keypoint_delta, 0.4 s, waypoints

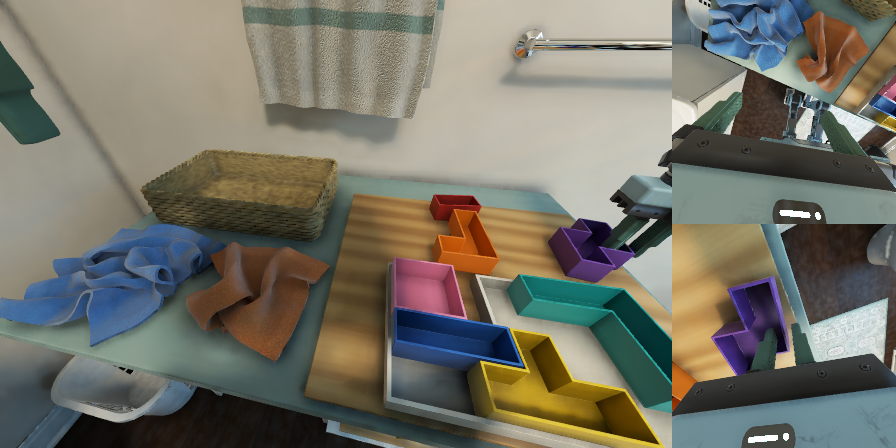R 507 280 281, 0 100 0, 94 0 -34, 22. L -264 41 157, 0 100 0, 100 0 0, 110. Base. Camera 328, 0 63 78, 100 0 0

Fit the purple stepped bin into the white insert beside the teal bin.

R500500500521499493479500508 B500500500
